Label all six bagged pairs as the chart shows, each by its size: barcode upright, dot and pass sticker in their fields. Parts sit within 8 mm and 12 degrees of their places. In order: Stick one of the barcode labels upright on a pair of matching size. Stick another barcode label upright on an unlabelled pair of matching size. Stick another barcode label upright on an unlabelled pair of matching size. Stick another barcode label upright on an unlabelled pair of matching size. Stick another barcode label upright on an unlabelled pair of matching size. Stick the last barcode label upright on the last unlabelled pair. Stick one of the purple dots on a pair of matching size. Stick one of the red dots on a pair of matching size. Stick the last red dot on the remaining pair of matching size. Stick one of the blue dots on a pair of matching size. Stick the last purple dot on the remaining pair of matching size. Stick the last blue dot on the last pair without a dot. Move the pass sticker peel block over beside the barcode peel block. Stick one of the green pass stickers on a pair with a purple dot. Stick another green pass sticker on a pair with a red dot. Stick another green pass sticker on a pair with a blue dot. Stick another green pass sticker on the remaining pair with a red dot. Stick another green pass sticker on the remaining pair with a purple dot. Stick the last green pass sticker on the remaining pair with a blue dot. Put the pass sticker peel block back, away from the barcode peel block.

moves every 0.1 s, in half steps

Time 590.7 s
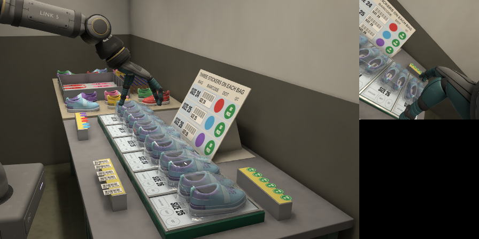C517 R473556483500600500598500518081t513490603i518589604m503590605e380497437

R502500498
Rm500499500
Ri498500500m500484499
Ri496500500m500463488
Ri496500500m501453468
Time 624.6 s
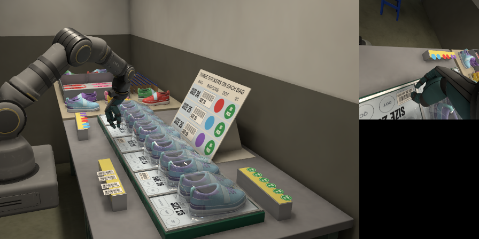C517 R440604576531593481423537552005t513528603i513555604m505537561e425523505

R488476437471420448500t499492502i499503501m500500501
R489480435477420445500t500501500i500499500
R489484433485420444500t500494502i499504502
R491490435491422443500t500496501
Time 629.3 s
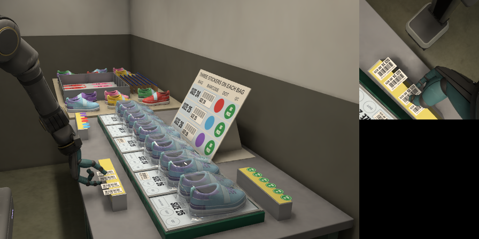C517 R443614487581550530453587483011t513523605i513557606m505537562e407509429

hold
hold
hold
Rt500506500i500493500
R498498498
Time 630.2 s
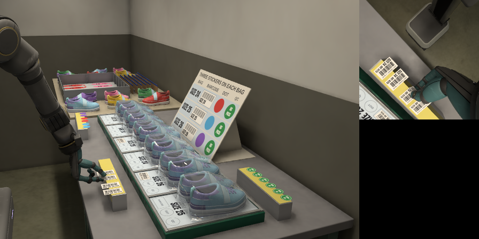C517 R443614487581550530453587483000t513532605i514545606m505537562e407509429

R498496498t500505500
Rt500503499i500497499
Rt501506497i501493497m500500498
Ri501492497m500500497
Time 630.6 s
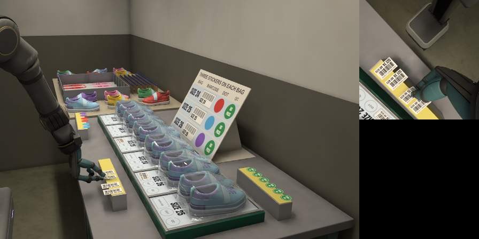C517 R443613487581550530453587483000t513533604i514543605m505537561e407509429

Rt500507497
R500498498m500500497
R502490498
R502480500t501507498m500500497
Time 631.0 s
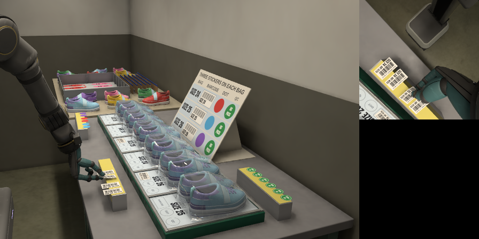C517 R442613487581550530453587483000t513534604i514542605m505537558e407509428

R504468499
R504462499
R502470498m500500498
hold
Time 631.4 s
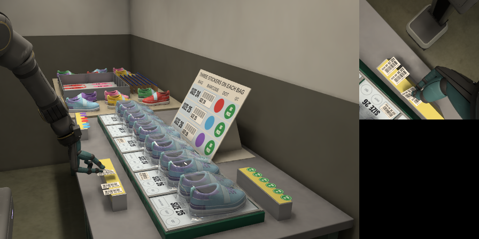C517 R443607487581550530453587483000t513534604i514542605m505537555e405507425

hold
R502498500
hold
R504496499500504500500t501505498i501495498
R512486496500518502500t500502500i500498500
R525472492499538504500t500499500i500501500
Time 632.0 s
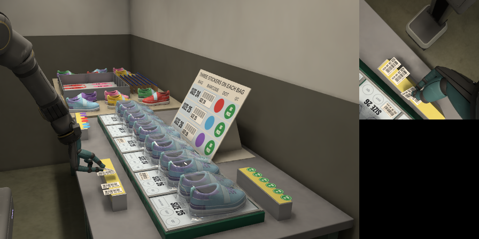C517 R443606487582550527453587484000t513533604i514543605m505537554e405507425

R546468482499558506500t500499500i500501500
R565470473499572508500t500498500i500502500
R585478462502582510500t500497500i500503500
R602486455502588510500t500494500i499508500m500500501
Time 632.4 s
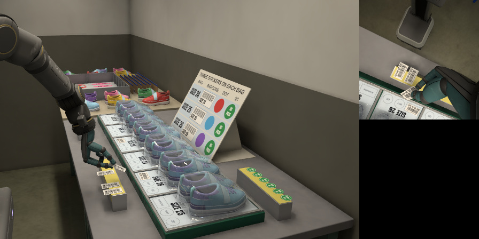C517 R453601482584554493446584505000t512531604i514545605m505537554e409508426

R611494449504592510500t500491500i498514499m500499503
R615502449504594510500t500493500i498514499m500498504
R611510449505594507500i499511499m500500505
R606516452507592507500
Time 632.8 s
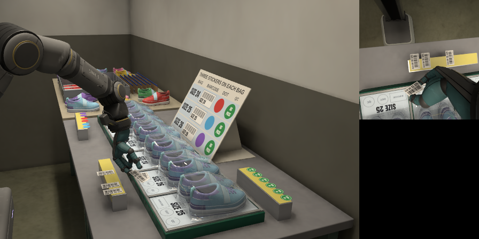C517 R472601472564559450453581536011t512523604i512559604m505535559e419517429

R591520459507584505500m500501503
R573524464507574503500i500500501m500500502
R553526475507558503500i500498501m500500502
R534526484506544501500i500497501
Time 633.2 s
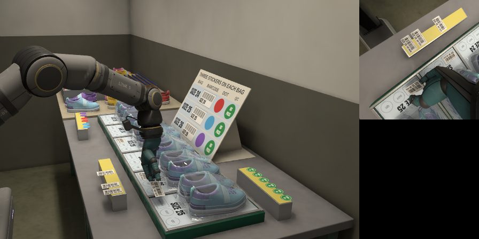C517 R485605465532563429474578557014t512523604i512562605m505536562e429528431

R517518491504526499500i500496501
Ri500496500
R502502498i500496500
hold
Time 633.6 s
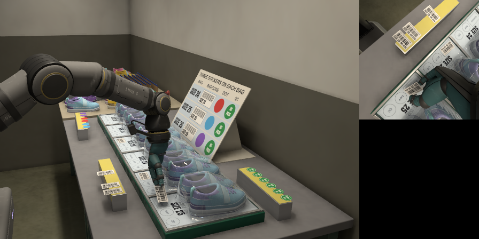C517 R487608464524564427481577561011t512523604i512557605m505536562e431531432

hold
Ri500499500
R502504498502500502500
R501514494509500505500
R501522492520500509500
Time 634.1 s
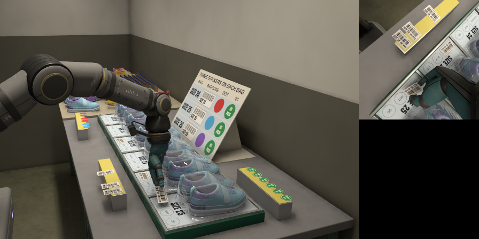C517 R487609464524565428480576562011t512523604i512556605m505536562e431531431

R501522494532500511500
R501518494545500515500
R503514491555500517500
R502512488562500520500i501500500
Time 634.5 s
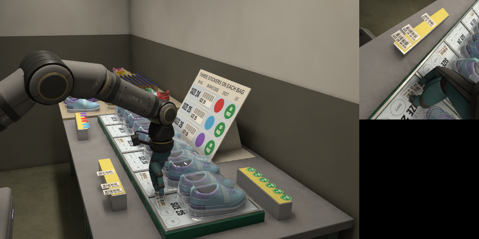C517 R487613463517582446474557578011t512523604i512556605m505536562e434528422

R504508487568500521500
R504508487569500523500
R506508487569500523500
R506508489562500520500
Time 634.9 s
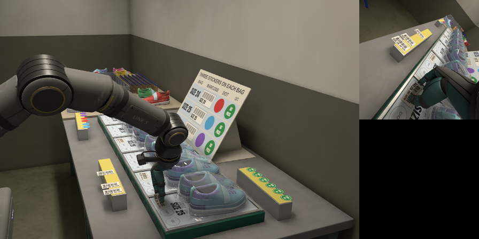C517 R487616463505598483469518593011t512523604i513556605m505536562e440529405

R506510489554500518500
R503510491538500512500i499500499
R501506496
R500504500509500503500
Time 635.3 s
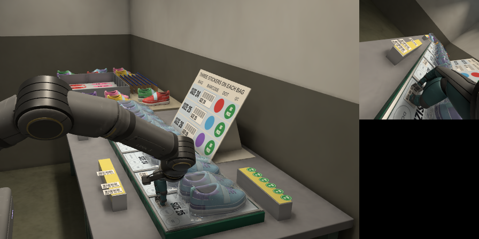C517 R487617462497600509469491595009t512524604i513556605m505536563e443536394

R500506502t500498501
Rt501499500i500501500
R500506500t501504499i501497499m500500499
Rt499500500i498512500m500500499
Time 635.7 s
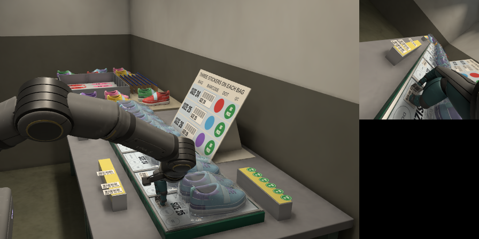C517 R487617462497599510469490595010t513523604i513555604m505536562e443536394

Ri498514500m500500501
Rt500499500i498516500m500500501
Ri497517499
Ri498516499
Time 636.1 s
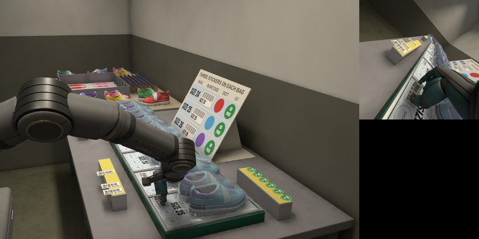C517 R487617462497599510469490594017t512524603i511572605m505536563e443536394

Ri499504500
Ri500497500
Ri501494500
hold
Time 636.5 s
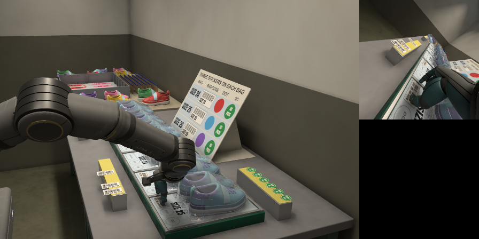C517 R487617462497599510469490594019t512524603i510575604m505536563e443536394

Ri500498500
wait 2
R501494506506500501500
R500486514511500504500
R497488521
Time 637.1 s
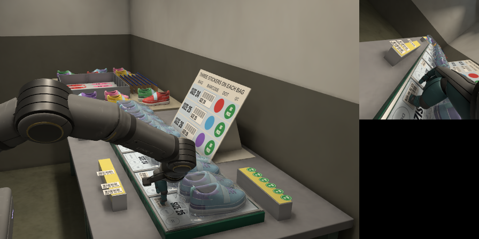C517 R487616463496599513469487594019t513523604i510573604m505536563e444537393

R495498521i503500501
R494508515i505500501
R497512507i506500501
hold
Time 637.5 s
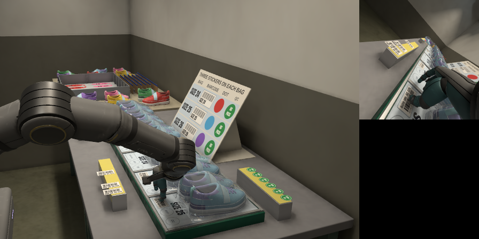C517 R487616466495599514469485594019t513523604i515573605m505536563e444538394

hold
R499496504i501500500
R498488511
R495490519
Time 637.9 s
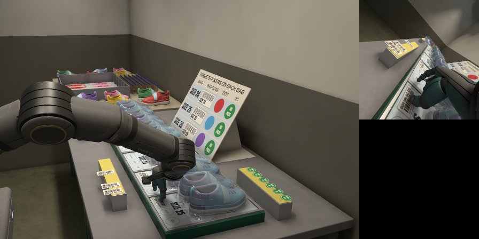C517 R486616467495599514469485594019t513523604i517573605m505536563e444538395

R491498522
R493508517
R497512509
hold
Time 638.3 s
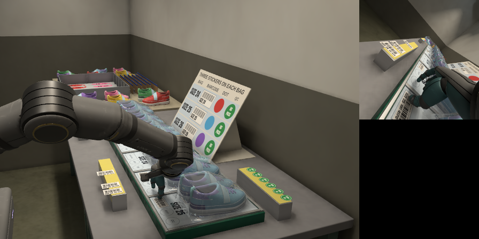C517 R485616470495599514469485594019t513523604i517573605m505536563e444538396

R500502500
R500490500496500499500
R500478502491500495500
R500478502491500495500
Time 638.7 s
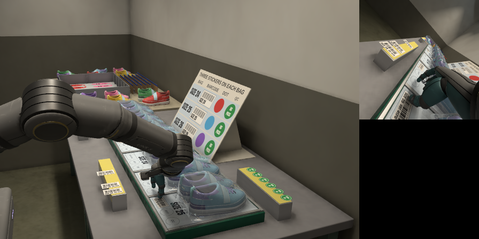C517 R486615470496599512469487594019t513523604i517573605m505536563e444537397

R498486500
hold
hold
hold
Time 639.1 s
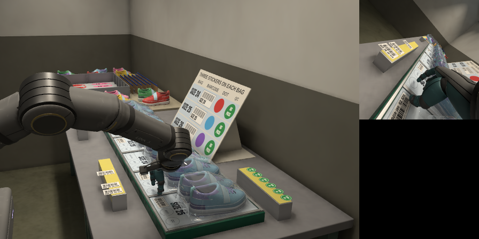C517 R485614470497599510469490595019t513523604i517573605m505536563e443535398

R494486501489484496500t500500501i495494500
R487474504478468491500i495488500
R469466509467450485500i497488500
R453464510462442478500i499489500
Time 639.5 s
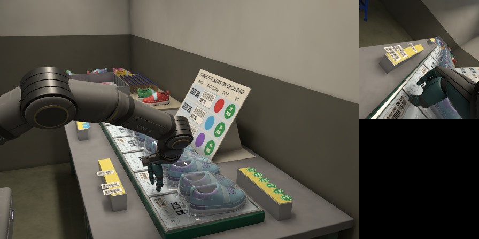C517 R483610470501600499454501589014t513523605i513563606m505536563e442532403

R431466511459432470500t501508498i501493499m500500499
R416468510460426464500t500499500i500498500
R406474509463422457500t500498500i500498500
R402480508466420453500
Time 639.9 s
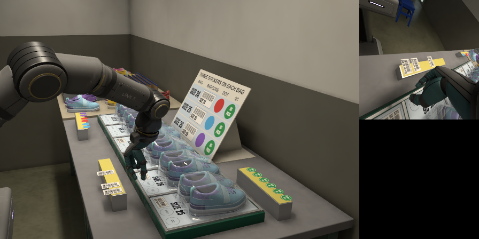C517 R471605472526595481425532558010t513524604i513557605m505536562e433522413

R400486506472420450500
R399492504477420447500
R405500501487422445500
R413506500493422444500
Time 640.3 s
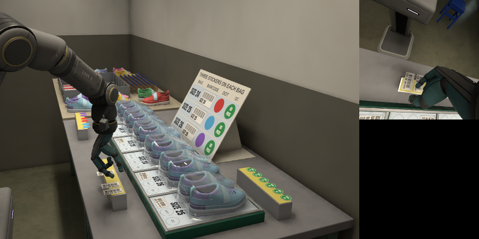C517 R454603473563577491424564512011t513523604i513556605m505536562e417509416

R427512498500430449500
R441518497503438457500
R461524498505450467500
R479524497506462475500
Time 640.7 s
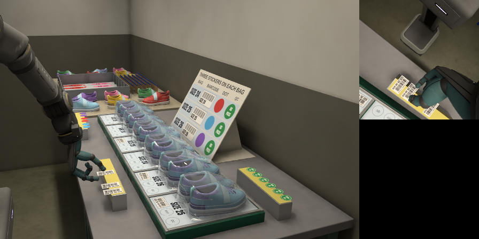C517 R444605474580556520446583486011t513523604i513556605m505536562e405503416

R492516499504476485500
R498508498
hold
hold
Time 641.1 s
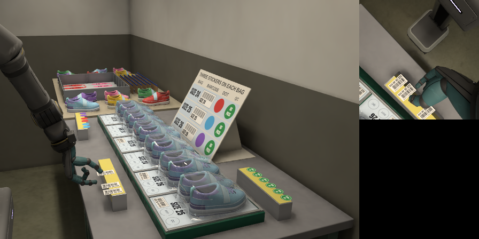C517 R442607474581550530453586482011t513523604i513556605m505536562e403503417

hold
R504512499502500500500
R506526499
R510536500
R515536504
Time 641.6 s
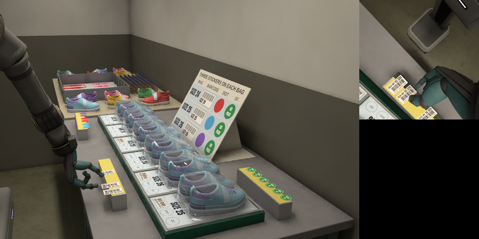C517 R443611474581550530453587483011t513523604i513556605m505536562e405504419

R517526505500500498500
R519514505
R519506503
R519500505
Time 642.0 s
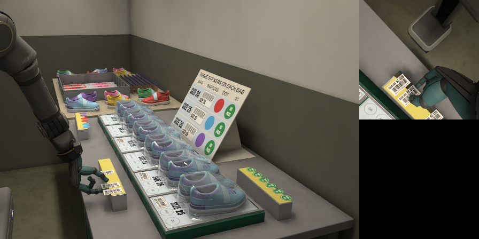C517 R446614476582549530454587483011t513523604i513556605m505536562e408507422

hold
hold
hold
hold
Rt500504500i500495500
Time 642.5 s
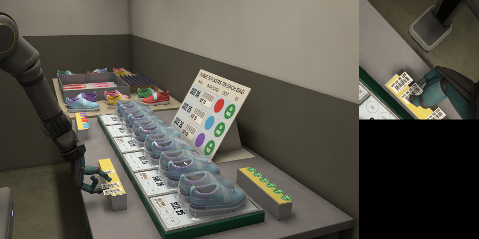C517 R448614476582549530454587483011t513523604i513556605m505536562e409507422

R500498498
R498498498t500504500i500495500
R497496496t500504500i501494500
R495496497t500504500i501495500
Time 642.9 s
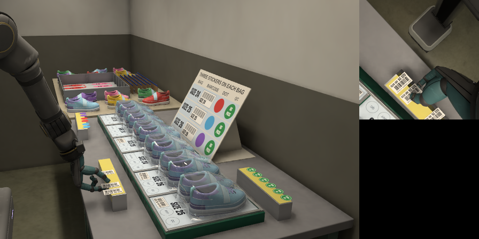C517 R447614476582549530454587483002t513528604i514549606m505536562e409507422

Rt500504500i501494500
R498498498t500504500i501494499
R500498498t499504500i500495499
R500498498t500504500
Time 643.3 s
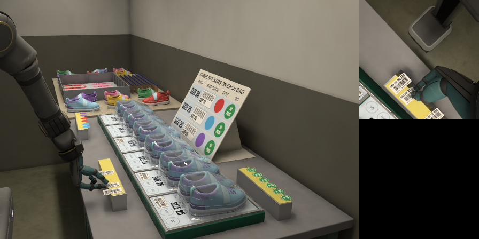C517 R447613476582549530454587483000t513532605i514544605m505536562e408506421

Rt500501500i500499500
Rt501504498i501495498m500500499
R502498500t500506497i501493497m500500497
R502490500t500507498i501493498
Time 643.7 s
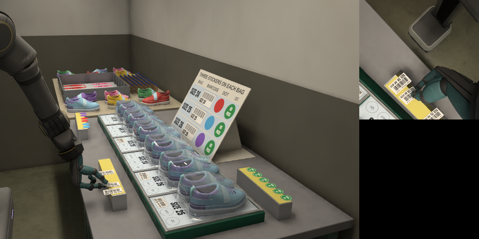C517 R447613476582549530454587483000t513533604i514542605m505536560e408506421

R502480500m500500497
R502468500m500500497
R502462500i501493497
R502470500m500500497
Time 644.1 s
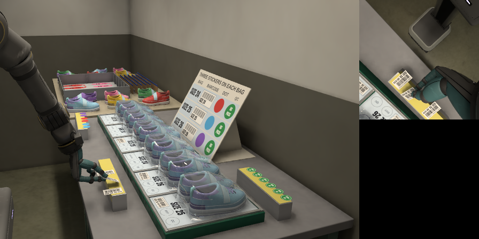C517 R447608476582549530454587483000t512533604i514542605m506536557e406504419

Rt501507498
hold
hold
R508488501501520504500t501504498i501495498m500501499
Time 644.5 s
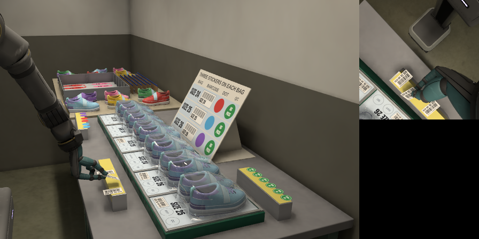C517 R447607476582549529454587483000t513534604i514542605m506537555e405504418

R515476504501540506500t500501500i500498500m500501500
R528468510499560508500t500499500i500501500m500500501
R543470513499570508500t500499500i500501500m500499501
R563476516500582510500t500498500i500502500
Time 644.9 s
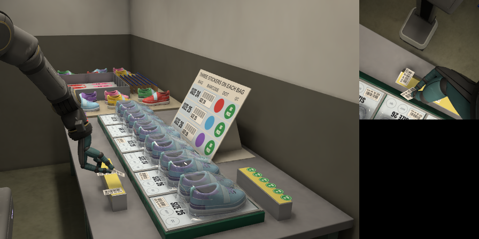C517 R452602477585553499447585501000t512532604i514544605m506537555e408506420

R580484517502588510500t500497500i500503500
R588492518504592510500t500494500i499507500m500500501
R592498515504594510500t500491500i498513499m500500504
R589502514506594509500i498514499
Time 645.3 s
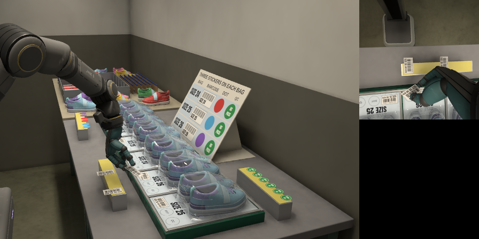C517 R467601478567559455451581533007t512525604i513553605m506536558e419516429

R585506512507592507500i499512499m500500504
R573510510507584505500
R562514508507574503500i500503500m500500502
R545514505506558501500i500500501m500500502
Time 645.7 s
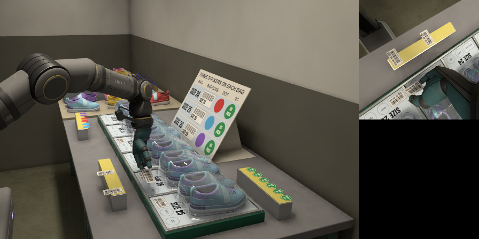C517 R478603480534563430471578556014t512522604i512562604m506536561e428531437

R531514503506544499500i500499501
R516508501504526499500i500497501
Ri500496501
R504500499
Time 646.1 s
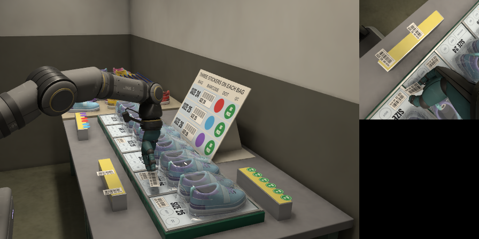C517 R481605480523564427480577561013t512522604i512559606m506536562e430539439

Ri500496500
hold
hold
Ri500498500 B500502500
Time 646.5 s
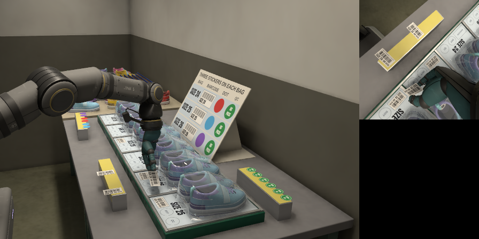C517 R481605480524564427480577561012t512522604i512556606m506536562e430539439

B500507500
B500515500
B500523500
B500530500
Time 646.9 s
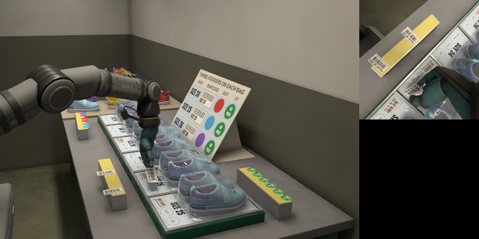C517 R478605487524564427480576561011t512522604i512555606m506536562e428539444

Ri500500499 B500537501
Ri501501499 B500543501
B500549500
B500555500
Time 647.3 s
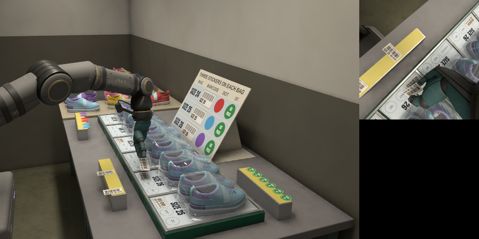C517 R471605505524564427480576561011t512522604i513556605m506536562e422539461

B500559501
Ri499501501 B500563501
B500567501
B500570501
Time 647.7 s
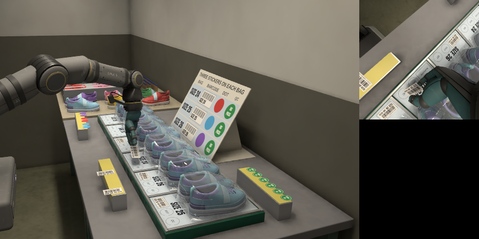C517 R461605532524564427480576561012t512522604i513557606m506536562e412539487

B500571501
Ri500499500 B500572500
B499573500
B499572501
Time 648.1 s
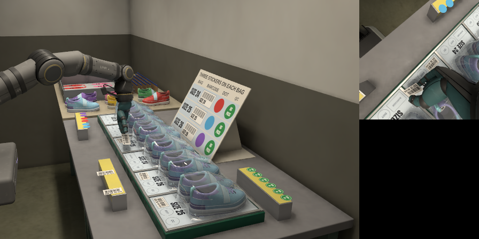C517 R449605561524564427480577561012t512522604i513556606m506536562e400539516

B500570501
B500568501
B500565501
B500561500
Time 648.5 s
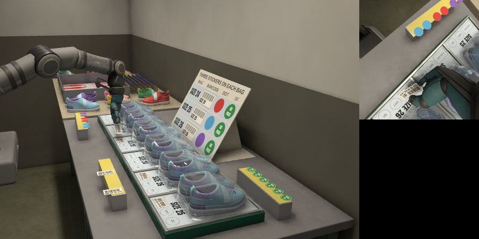C517 R438605588524564427480577561011t512522604i513556606m506536562e389539544

B500557500
Ri500499499 B500552501
B500546501
B500539500
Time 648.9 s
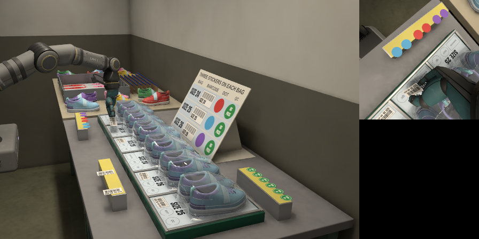C517 R430605609524564427480577561011t512522604i513555605m506536562e381539565

B500533500
Ri500501500 B500526500
B500519500
Ri500501501 B500511500
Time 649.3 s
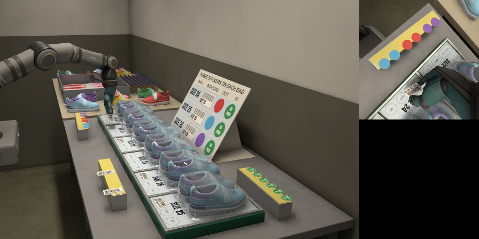C517 R426605618524564427480577561011t512522604i513556605m506536562e376539576

hold
hold
hold
hold
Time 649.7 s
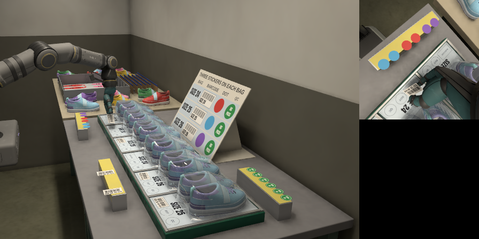C517 R426605618524564427480576561012t512522604i513557606m506536562e376539577

hold
hold
R507512493
R514526488500502500500
R514534488504502501500
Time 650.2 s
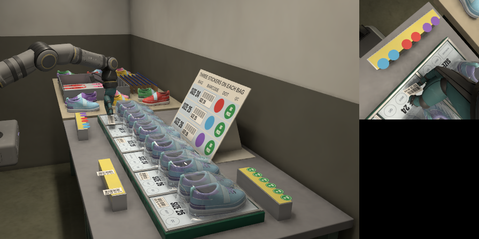C517 R427607617524564427480577561012t512522604i513556606m506536562e377540576

R509532492513502504500i499499499
R501526496526500508500
R501520496538500512500
R503514491551500516500
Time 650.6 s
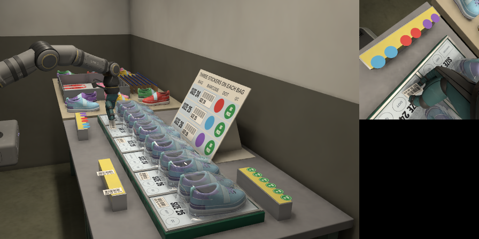C517 R428612617521574436477567570011t512522604i512555605m506536562e379537572

R504512489560500521500
R504508487566500522500
R504508487569500523500i500501500
R504506487568500521500i500501501
